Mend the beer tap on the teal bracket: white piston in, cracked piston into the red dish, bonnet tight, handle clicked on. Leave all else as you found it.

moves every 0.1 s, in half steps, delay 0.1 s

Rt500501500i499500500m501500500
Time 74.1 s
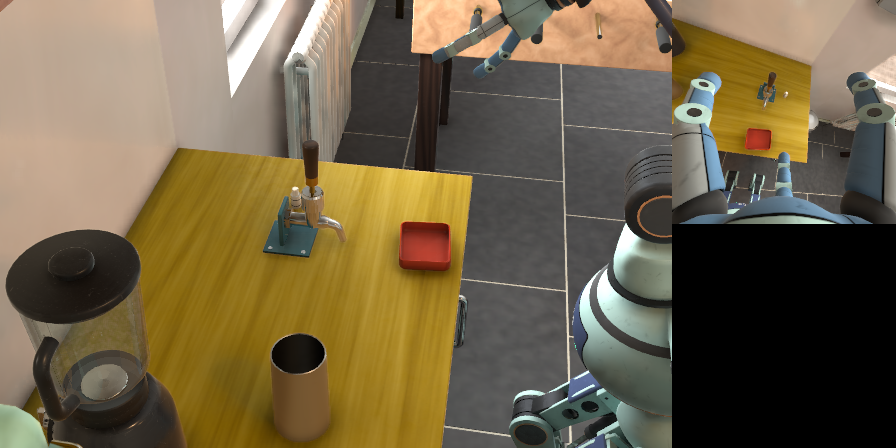C539 R541647538419555519532515593142t500418647i571541647m429541647e674627505

R497502499502496499500t500512500i490494500m510494500
R493506500503492498500
R487508502507488496500t500510499i491495499m509495499
R483512504507482493500t500507499i491495499m509495499
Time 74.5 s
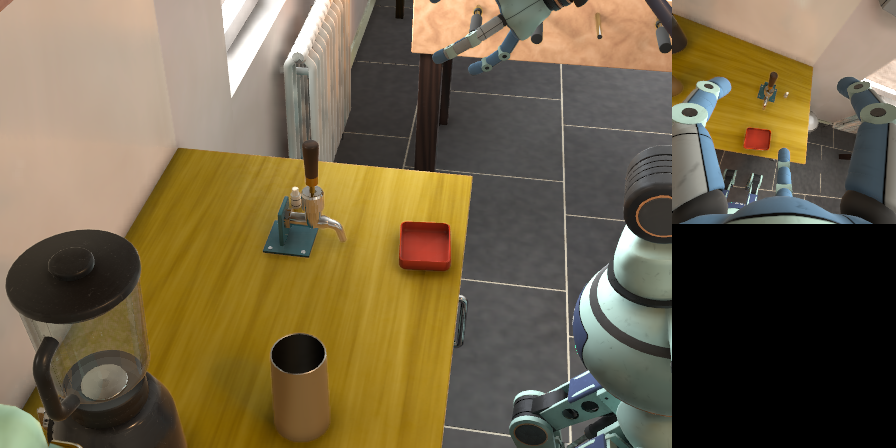C539 R539648538419556516528512595123t500430647i560535647m440535647e672625501

R479514505509476492500t500506500i490495500m510495500
R473514503513472491500t500505500i490494500m510494500
R467516505515468490500t500506500i489494500m511494500
R464520507517460489500t500507500i490494500m510494500
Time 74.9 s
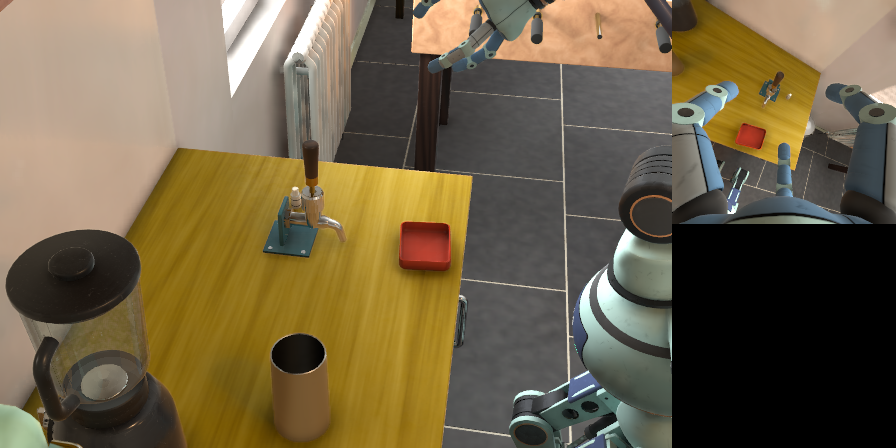C539 R535651538420560507512503599103t500437647i550529647m450529647e664623496

R457524507520454487500t500508500i490494500m510494500
R451526506524450482500t500509500i490494500m510494500
R450526507525446480500t500509500i490494500m510494500
R451526509525446483500t500509500i496497500m504497500
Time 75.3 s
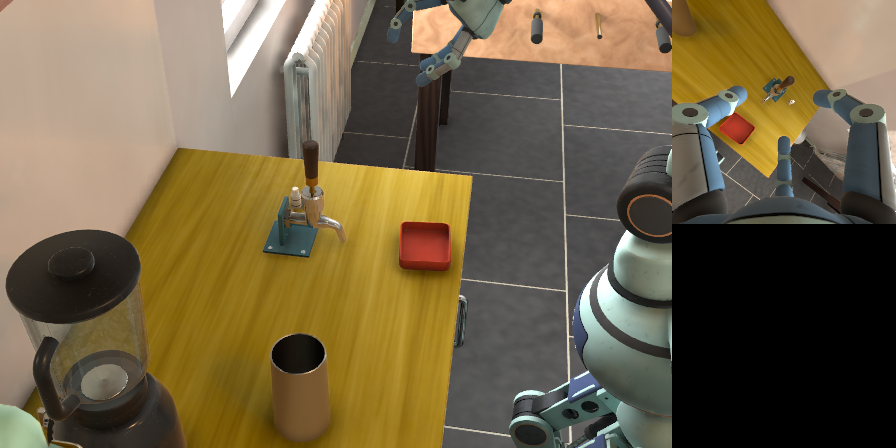C539 R524657540431571489471486595074t500449646i536521647m464521647e642614502

R450526507523448484500t500511500i496497500m504497500
R448526506524448482500t500512500i496498500m504498500
R447528507524446482500t500503500i493497499m507496499
R447528507525446483500t500514496i478488492m522488492
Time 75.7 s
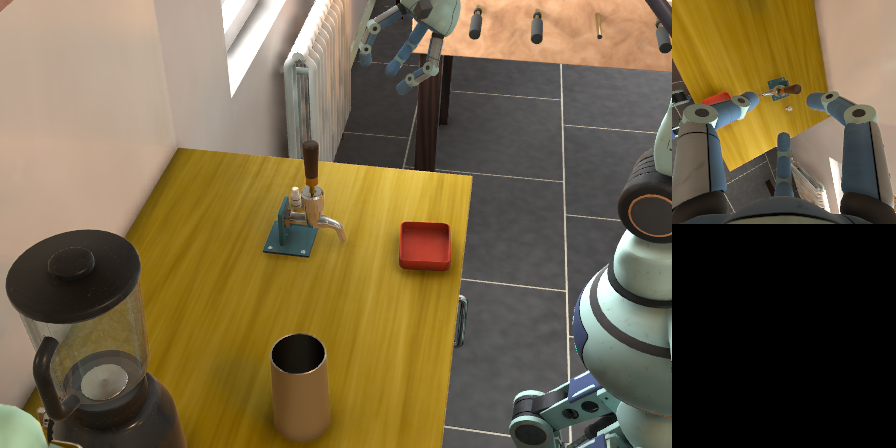C539 R515662541445581480439478576060t500461647i532518647m468518647e628612511

R450528507525448483500t500506499i494496498m506496498
R448530506524448482500t500518496i485491494m515491494
R447534504522450483500t500496502i512506504m488507504
R446538505525446483500i512507504
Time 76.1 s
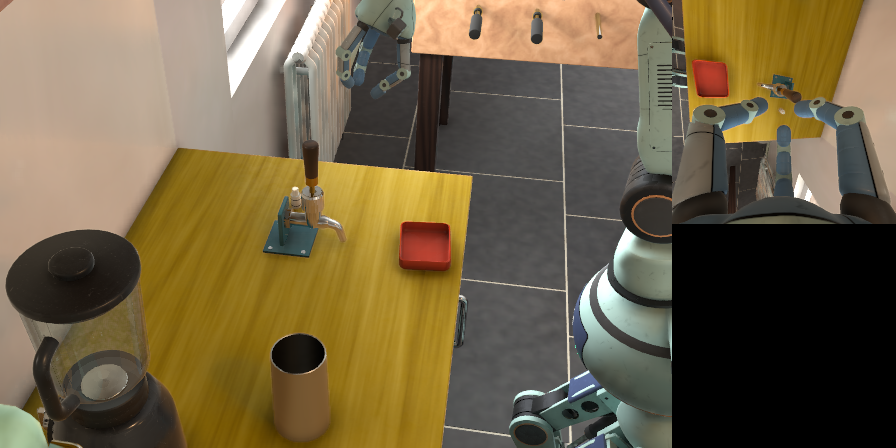C539 R504669542466591478412477542028t500474644i517510642m483510642e608613522

R447540504525446483500
R450542505525448483500
R450546505525448483500
R449550503524450482500
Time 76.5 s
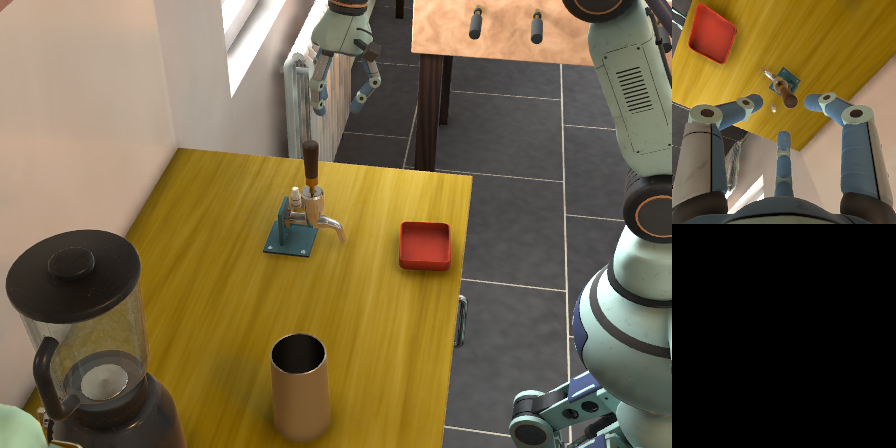C539 R493678543486598486401486500055t500464646i531518647m469518646e588620528

R453548502522454483500
R462538501518462488500
R477524501512476492500
R491510501
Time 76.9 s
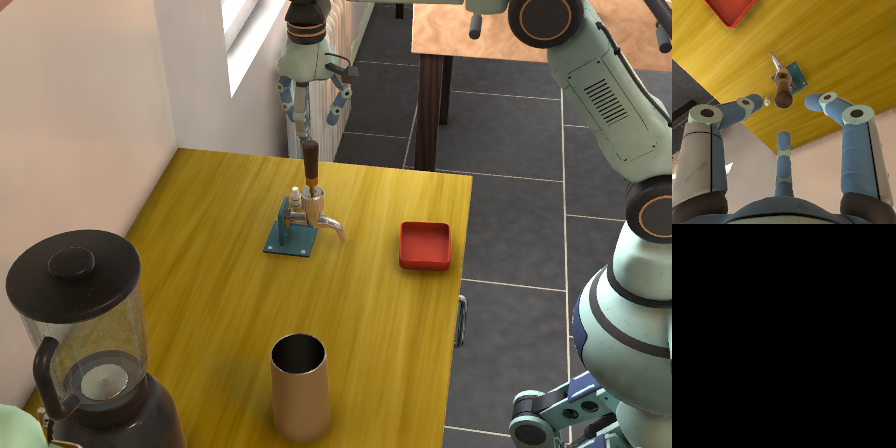C539 R484687544500600500406500466055t500464646i531518647m469518647e569631529

R500502500500498500500
hold
R500500500
hold
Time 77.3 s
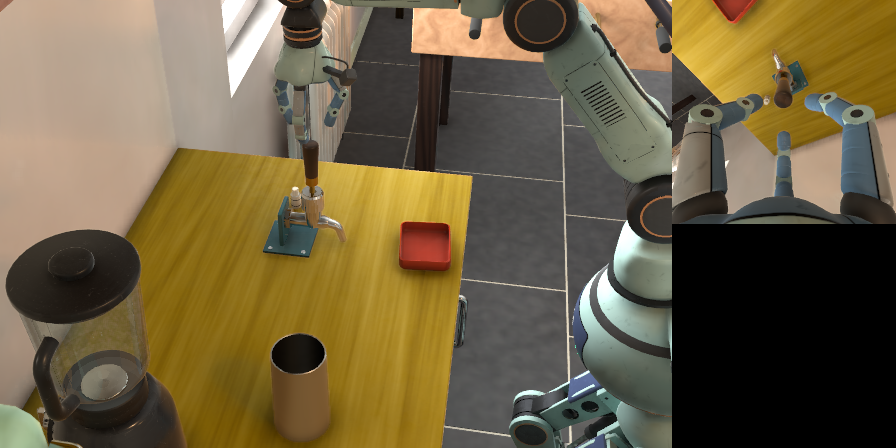C539 R484688544500600500406500465055t500464646i531518647m469518647e569631529

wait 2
R501528502501516502500t500505500i496498500m504498500
R499558503501532502500
R499570503500538500500t500505500i496498500m504498500
R499572503500538500500t500505500i496497500m504498500
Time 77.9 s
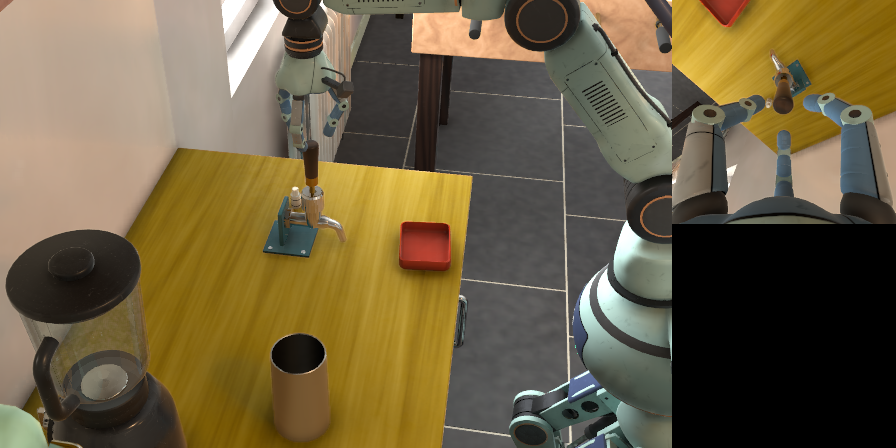C539 R484696545500600500402500480048t500469646i528516647m472516647e569631529

R500572500500538500500t500505500i496497500m504498500
R502566499500538500500t500505500i496497500m504497500
R500550500500538500500t500505500i496498500m504497500
R500534500501536502500t500505500i496498500m504497500
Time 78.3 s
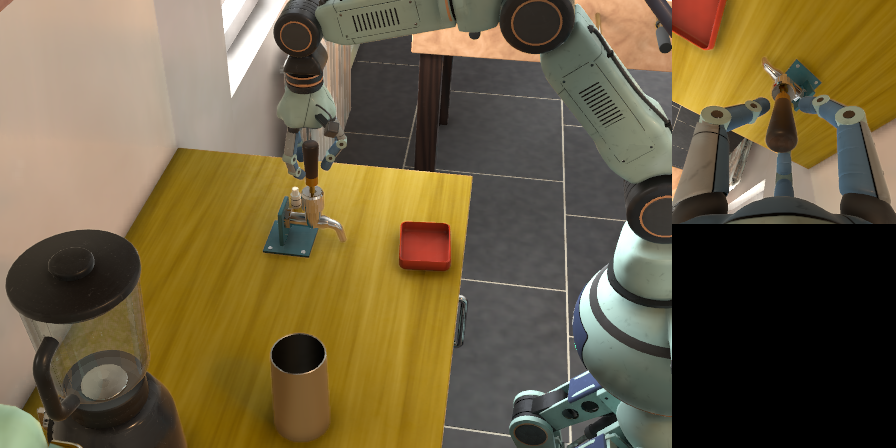C539 R484709545500600500400500505038t500474646i524513647m476514647e568632529

R500518500501522502500t500505500i495498500m504498500
R502506499500508500500t500505500i496498500m504498500
R500500500t500499500i496498500m504498500
Rt500499500i496497500m504498500
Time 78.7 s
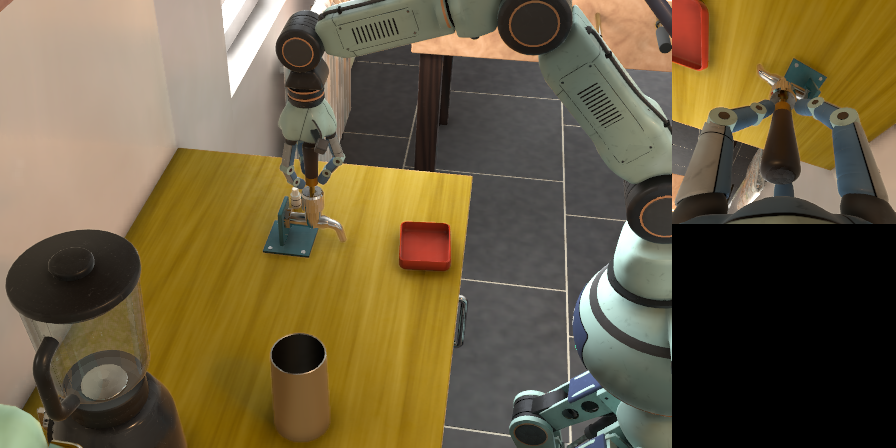C539 R484714545500600500403500523027t500480647i519511647m480511647e567632529

Ri496497500m504498500
Ri495497500m504498500
Ri495498500m504497500
Ri499500500m504497500
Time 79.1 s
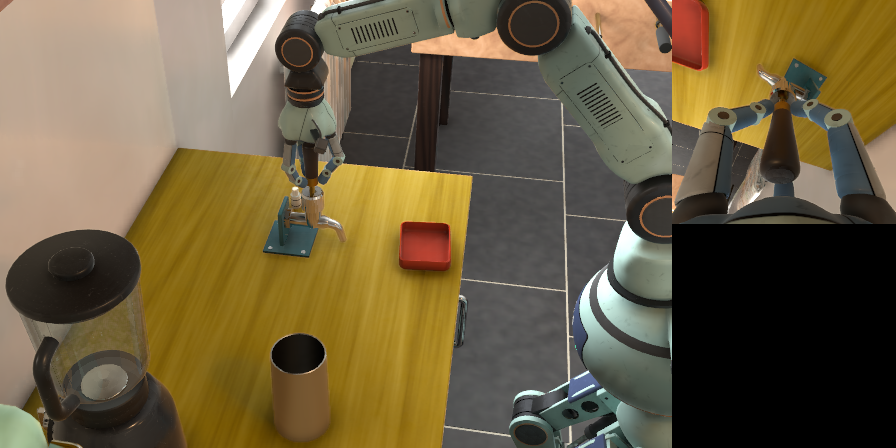C539 R484714545500600500403500523022t500478647i515508647m485509647e567633529

Ri500500499m505497500
Rt500506497i491495495m507496496
R500500500500502500500t500516493i478487487m518490488
R500492500500516500500t500518491i475486484m521488484
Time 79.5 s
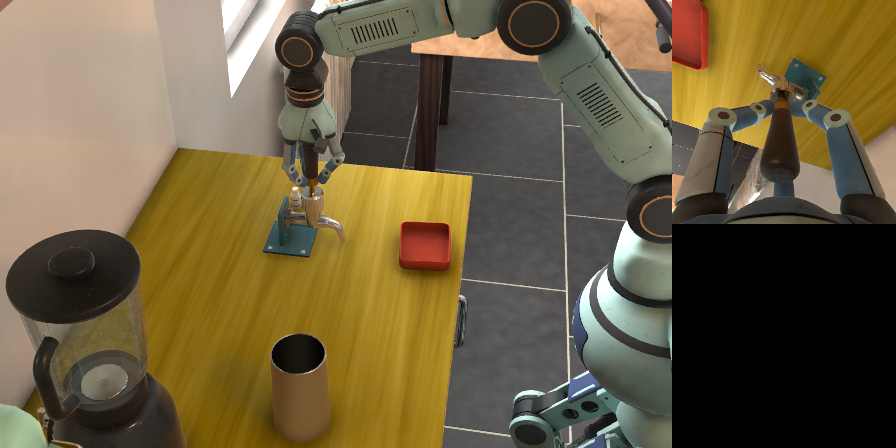C539 R484714545500600500403500523017t500479646i514508647m489506647e567633529

R502482499500530500500t500520490i473484481m524487482
R503472501500538500500t500524487i473481478m526485479
R502468503500540500500i476479479m525486481
R510462515500538500500t500526484i477475476m522489482
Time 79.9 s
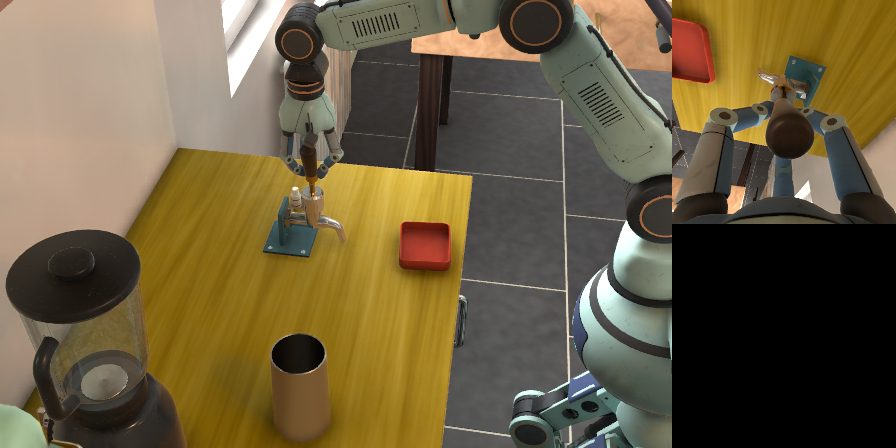C539 R484710545500600500410500544000t500488643i501506642m498498639e568632529

R524462532500538500500t500522486i476481475m523490480
R536492550500536500500t500496504i505498505m494507508
R527510537502524499500t500496504
Rt500499503i504496504m496506507
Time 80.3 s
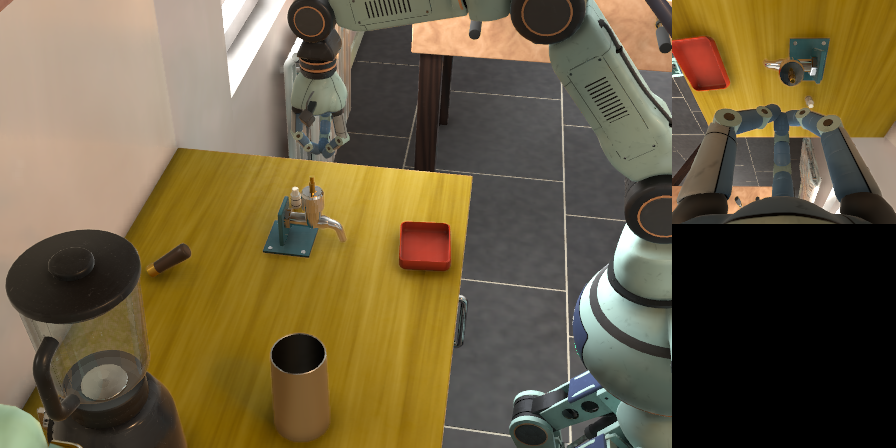C539 R490706553500600500425500566002t500486645i503508645m498498642e572629531

R500502500t500503501i498494500m500503503
Rt500505500
Rt500505500i496498499
Rt500505500
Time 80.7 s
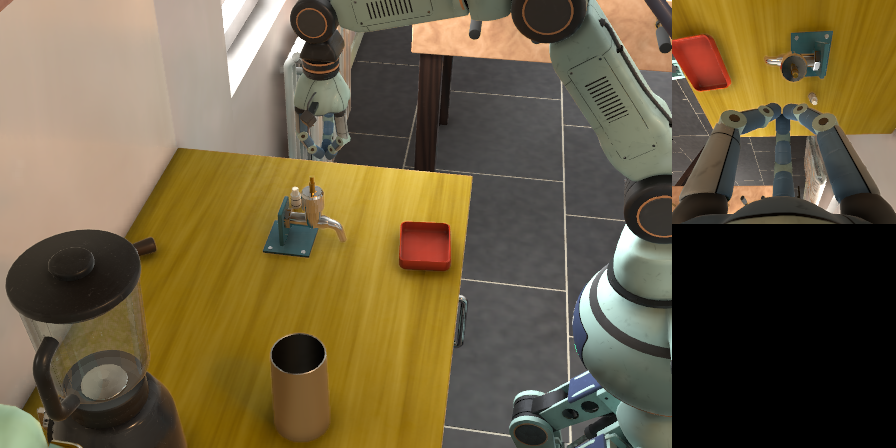C539 R490706553500600500426500567001t500488647i507503648m493502647e572629531

Rt500505500
Rt500506499 B506500500
Rt500505498i492496496m507497497 B518500500
Rt500504497m508496496 B529500500
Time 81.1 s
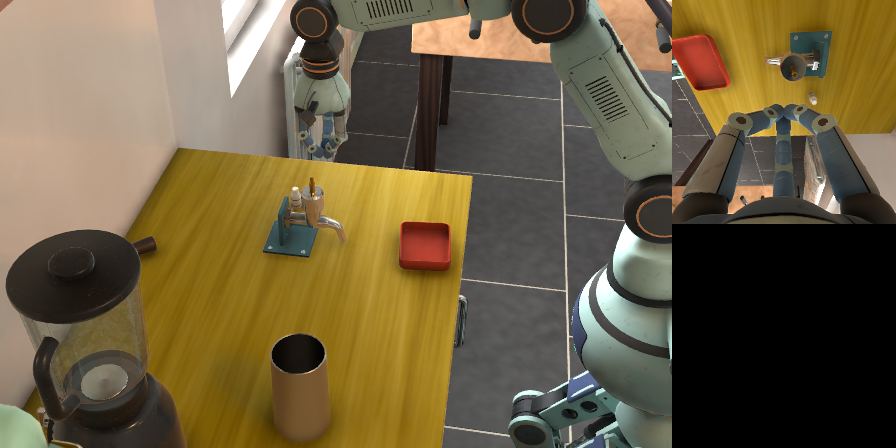C539 R488706554500600500426499567000t500492647i506504648m493503648e569629532

B530500500
Rt500504498 B519500500
hold
Ri494496496m507497496
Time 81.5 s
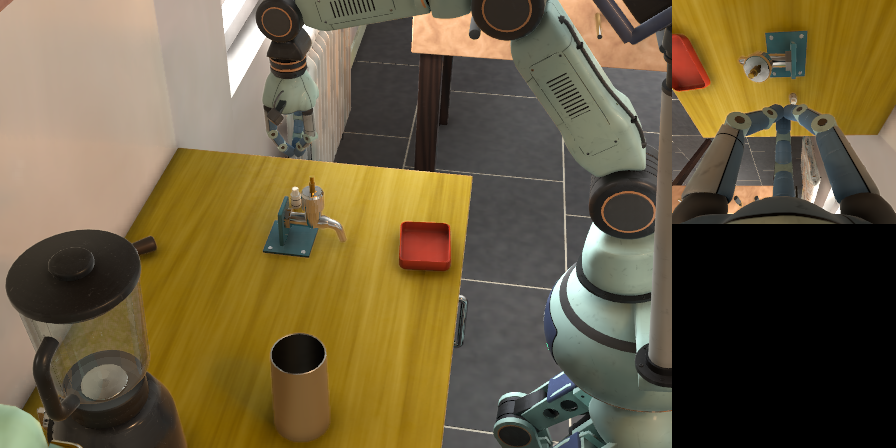C539 R478707556501600500426500567000t500491647i506504648m494503648e561629534

hold
hold
Rm506497497
hold
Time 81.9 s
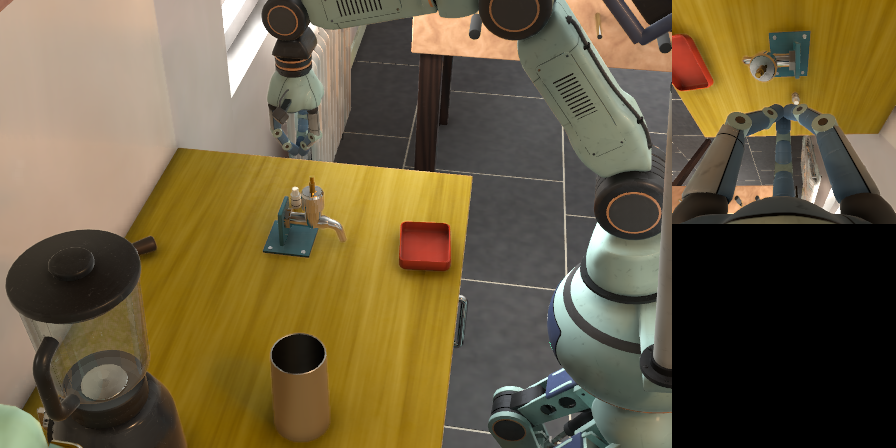C539 R479706556500600500426500567000t500491647i506503648m494502647e561629534

hold
Ri494496496
hold
hold
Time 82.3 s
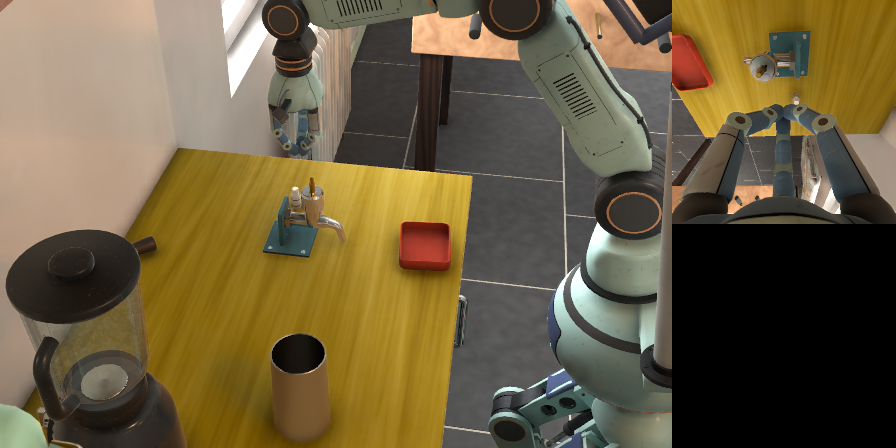C539 R479706556500600500426500567000t500491647i506503648m494502647e561629534

R479502495496522508500t500500499i499499498m501499498
R449508489488552518500t500488500i511506500m489506500
R424512484482570524500t500480499i522512499m478513499
R410514481480576523500t500477500i522513500m478513500
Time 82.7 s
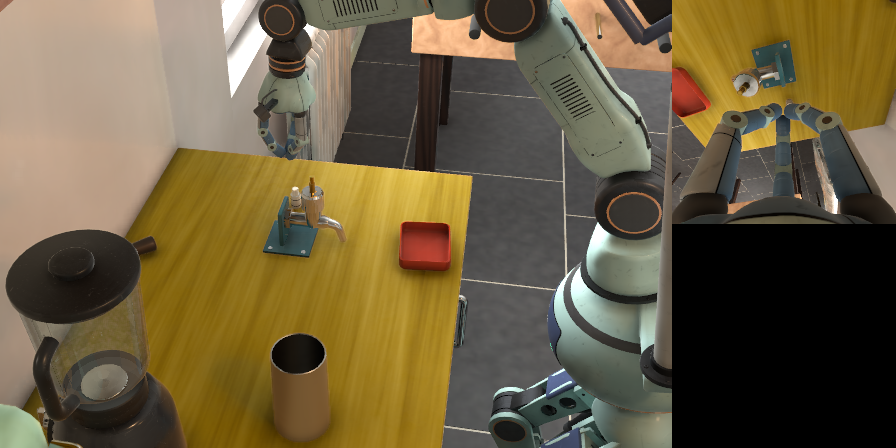C539 R469707553489599494451499587019t500481647i515508647m485507647e559631535

R403516478474574522500t500485500
R399520479470574520500i507504500
R399526479467574520500
R401534478463572520500
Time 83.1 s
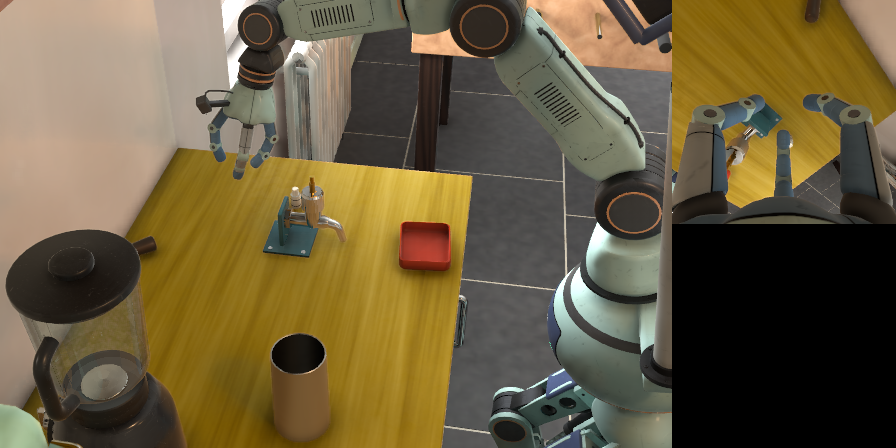C539 R447711549469594485503516599052t500466647i530517647m470516647e549639536

R405540477459570518500t500501500i499500500m501501500
R409544479457568515500
R409550479451566514500
R413552479447562511500
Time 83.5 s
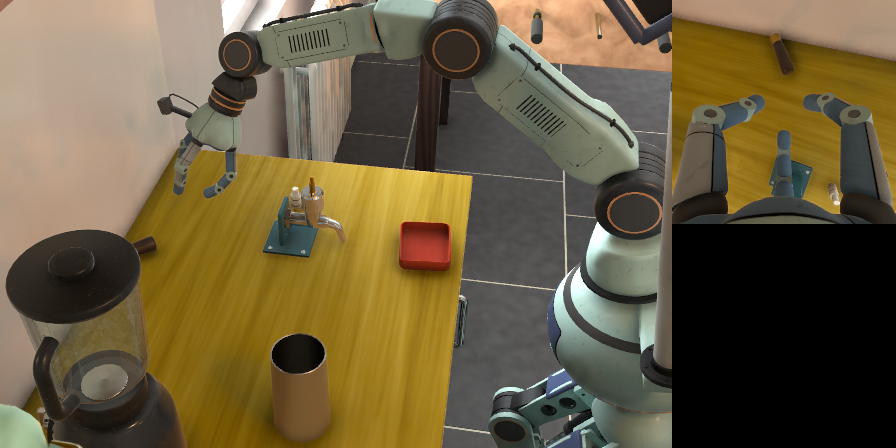C539 R430719544453585478541543580051t500467647i529517647m471517647e543647538

R426550483446560510500
R438542486443558509500
R461526492458540506500
R483512497481518503500
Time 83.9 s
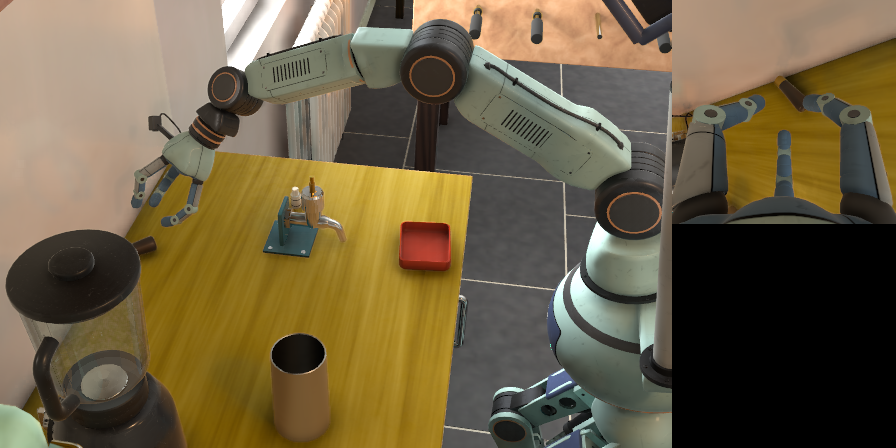C539 R414729541436571470563571531051t500467647i529517647m471517647e534660540

R496500498497504502500
hold
hold
hold
hold
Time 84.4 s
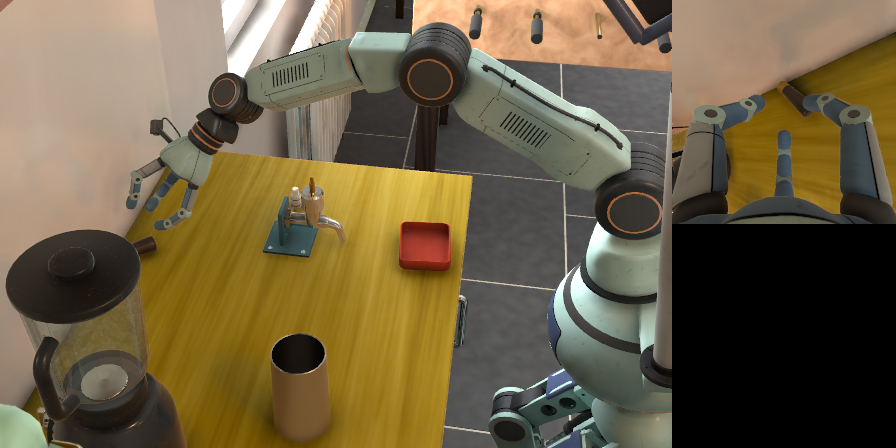C539 R413729541435570470563572529051t500467647i529517647m471517647e534660540

R490522492500498500500t500503499i497498499m503498499
R478546486500496500500t500509497i489494496m510494496
R472558483500496500500t500505498i494497498m505497498
R473554485500496500500t500510497i488493496m512493496
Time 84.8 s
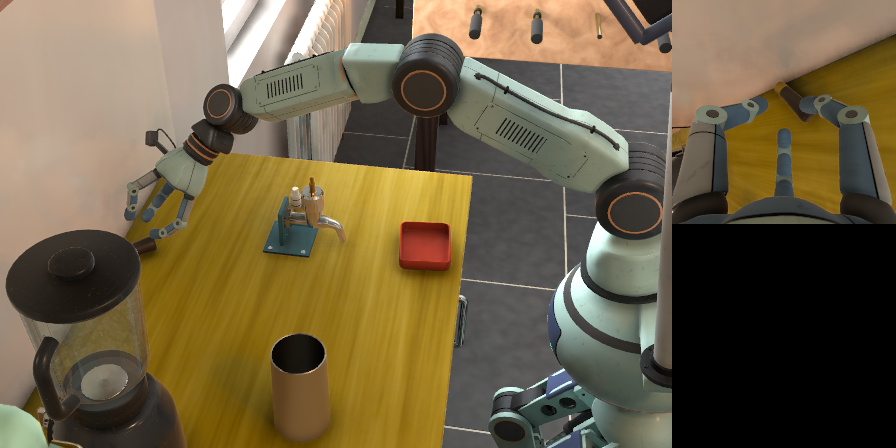C539 R409736538436570468563572530036t500473645i522513644m478513644e530667539

R477546487t500496502i505503502m496502502
R481536489501496502500
R487524492
R491518494498496501500m496502501
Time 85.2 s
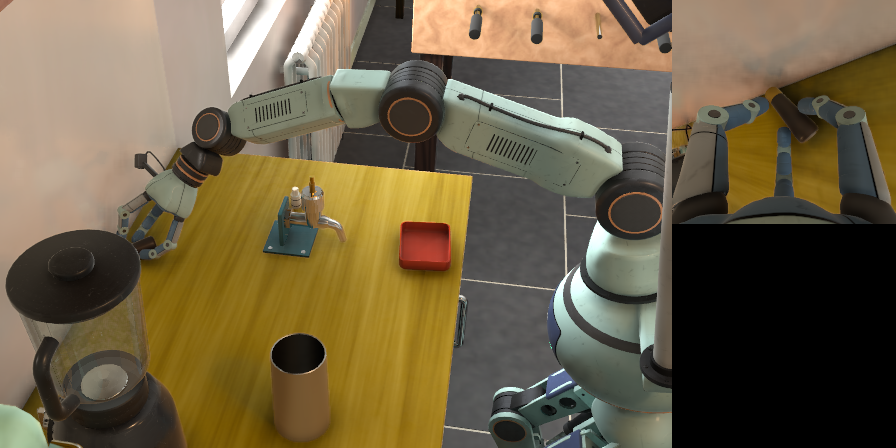C539 R405744536436570467562572532041t500471646i525514646m476514646e527675539

hold
hold
hold
R497506499t500505500i497499501m503499501
R497510499
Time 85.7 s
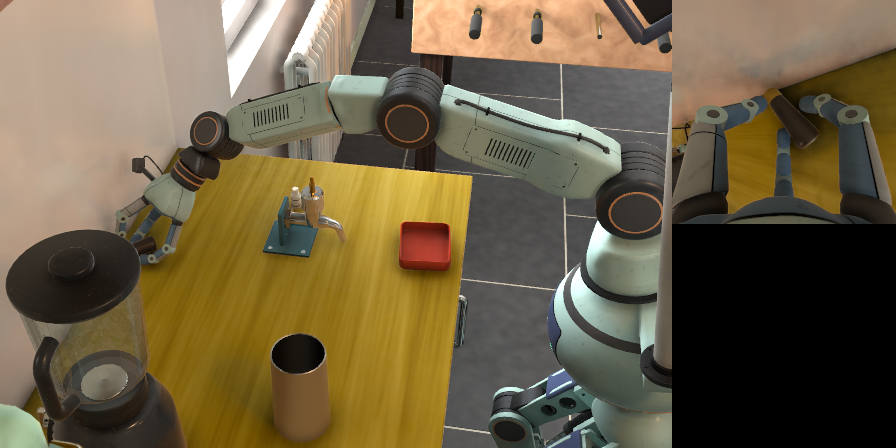C539 R405745535437569466561572533043t500470647i526514646m474514646e526679539

R499510498t500505500i497499501m504499501
R499510498t500505500i496500501m504500501
Rt500505500i496500501m505500501
Rt500505500i495500500m505500500
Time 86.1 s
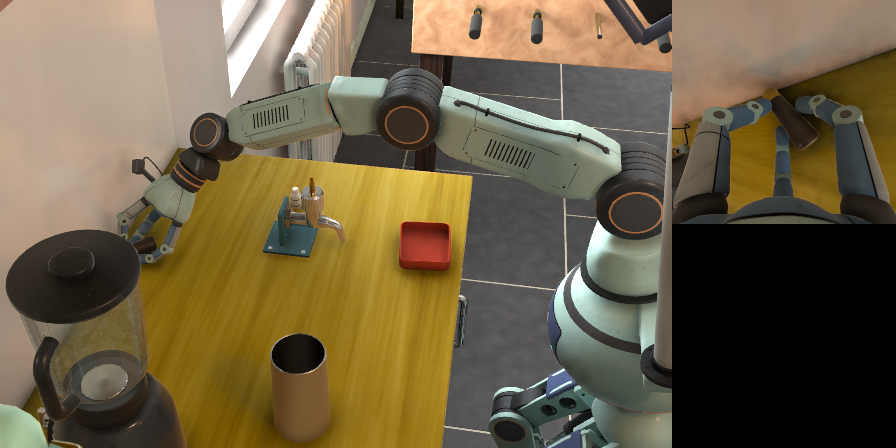C539 R404746535437569466561572533031t500477647i521509646m479510646e526679539

Rt500505500i495500500m505500500
Rt500500499i495500500m501502500
Rt500505498i494499498m507499498
R500506500502500499500t500513494i484493492m517493492
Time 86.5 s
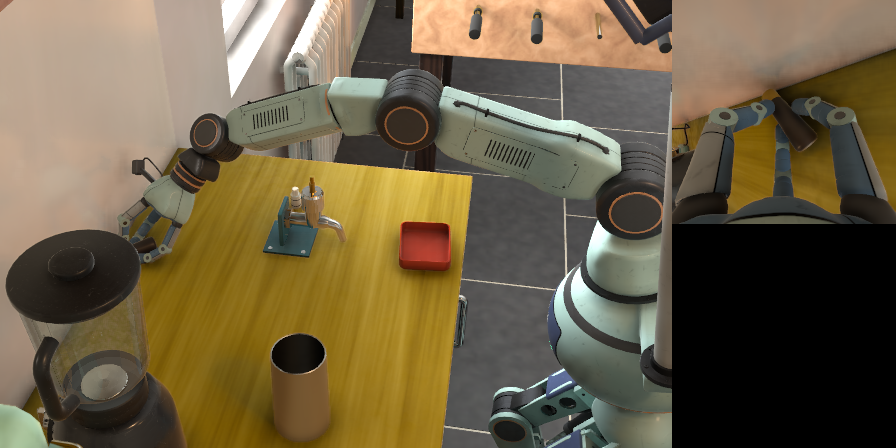C539 R404746535436569465561572533026t500479647i518508647m481508647e526679539

Rt500521490i476489485m525488485
R500504500t500522489i475488484m526487483
Rt500520490
R503496501
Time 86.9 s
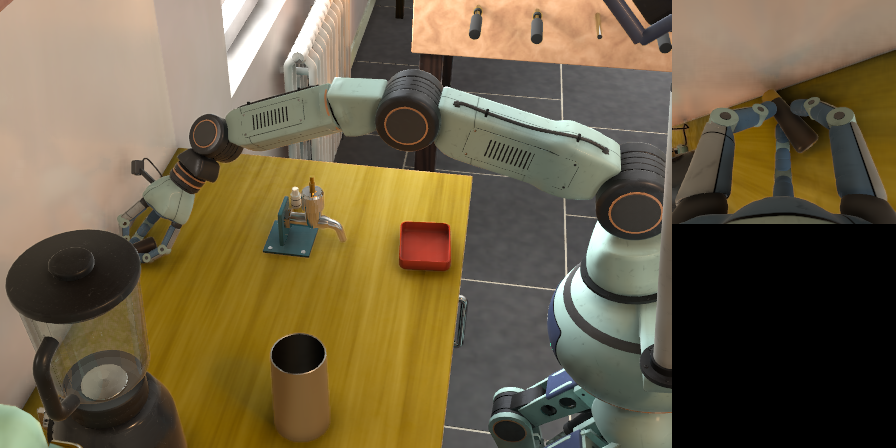C539 R404746535436569466561572533021t500482646i517507646m483508646e526679539

R506488501
R506482501i475488484
R506478501
R506470501t500515492i474488483m526487483
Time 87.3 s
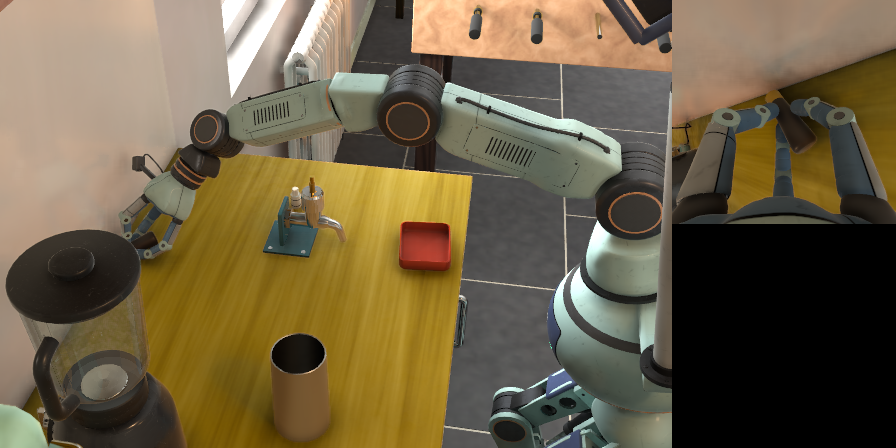C539 R405743535437570466561572533019t500485645i517507646m483508646e526677539

R510466501
R522458497
R535452491
R550460485
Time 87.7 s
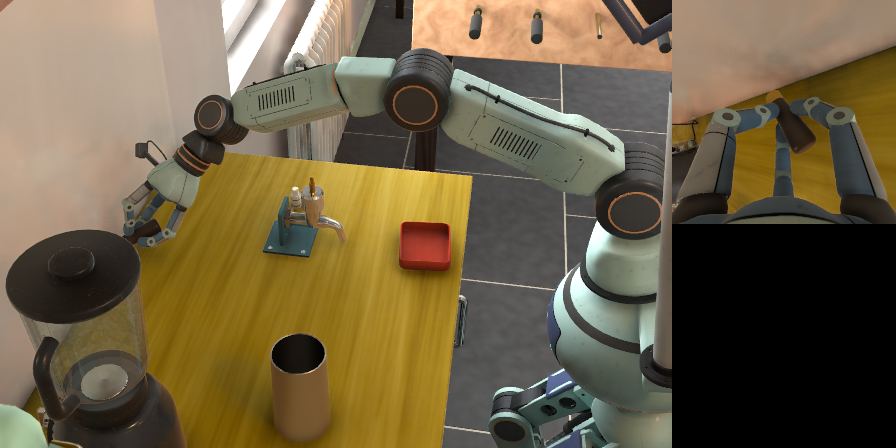C539 R410734535436569466561572533019t500485645i517507645m483508646e531666538

R559476480
R559486480
R554492480
R533496488t500514493i473489484m527487483
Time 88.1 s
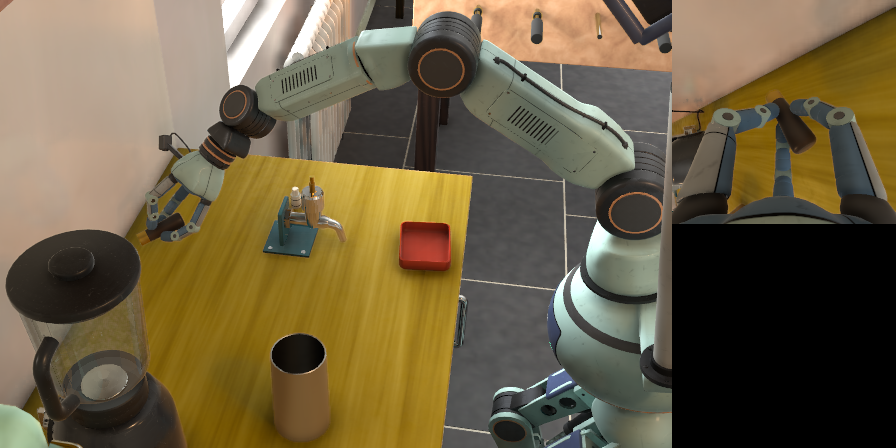C539 R422730530436569466561572533019t500485645i517507645m483508646e539651536

hold
hold
Ri473490483m527488483
R501500502
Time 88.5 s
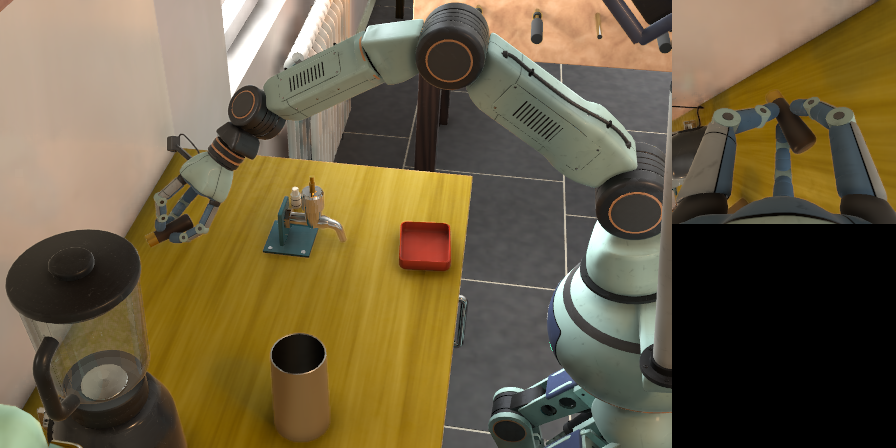C539 R423730530437570466561572533019t500485645i517507645m483508646e540650535

hold
R503500498504498499500
R524500489529486500500
R546498479553474500500
R559494470567466499500
